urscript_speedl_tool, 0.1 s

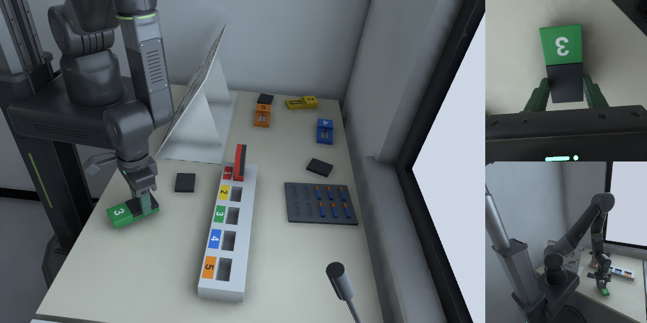R -207 640 603, 0 100 0, -57 0 82, 49. Base. Camera 675, 3 64 77, 100 -5 0

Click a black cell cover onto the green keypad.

speedl(in_tool([-0.004, -0.003, -0.062, 0.00, 0.00, 0.00]), a=5)
rq_move(164)
set_base([0.000, 0.000, 0.00])
